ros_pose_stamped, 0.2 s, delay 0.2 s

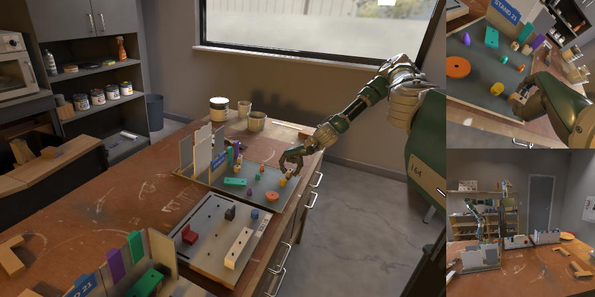R 241 -460 44, 0 0 -100, 81 -59 0, 28, tips 15 25 124, 24 68 125, 6 69 125, -10 40 66, -21 39 60. Base. Camera 536 458 656, -2 -87 -49, -100 0 2
pose: {position: {x: 0.2409, y: -0.4599, z: 0.0439}, orientation: {x: 0.892, y: 0.452, z: 0.001, w: 0.000}}
gripper: {position: 0.0284}
thumb: {thumb_x: 0.0150, thumb_y: 0.0252, thumb_z: 0.1241}
index: {index_x: 0.0236, index_y: 0.0685, index_z: 0.1254}
middle: {middle_x: 0.0060, middle_y: 0.0687, middle_z: 0.1251}
ring: {ring_x: -0.0097, ring_y: 0.0401, ring_z: 0.0664}
little: {little_x: -0.0214, little_y: 0.0389, little_z: 0.0599}
base: {forward: 0.0000, left: 0.0000, turn_left: 0.000}

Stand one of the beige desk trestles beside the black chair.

pose: {position: {x: 0.2410, y: -0.4601, z: 0.0420}, orientation: {x: 0.892, y: 0.452, z: 0.002, w: 0.000}}
gripper: {position: 0.0177}
thumb: {thumb_x: 0.0150, thumb_y: 0.0327, thumb_z: 0.1241}
index: {index_x: 0.0236, index_y: 0.0635, index_z: 0.1254}
middle: {middle_x: 0.0060, middle_y: 0.0612, middle_z: 0.1251}
little: {little_x: -0.0204, little_y: 0.0389, little_z: 0.0596}
base: {forward: 0.0000, left: -0.0001, turn_left: 0.000}
